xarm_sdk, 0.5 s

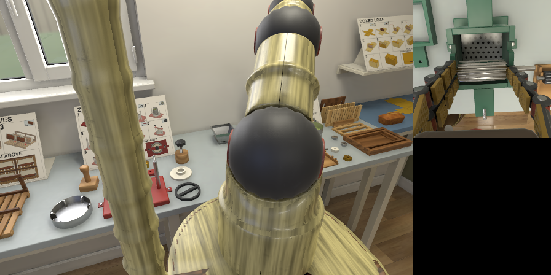R 710 -377 148, 0 0 -100, 8 -100 0, 72. Base. Camera -240 148 690, 86 -17 -48, -22 -98 -4
arm.set_servo_cartesian([710.3, -377.2, 148.0, 179.7, -0.1, 4.7])
arm.set_gripper_position(466)
base.move(0.0, 0.0, 0.0)

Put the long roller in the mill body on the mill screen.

arm.set_servo_cartesian([711.1, -377.3, 146.6, 179.8, 0.0, 4.7])
arm.set_gripper_position(551)
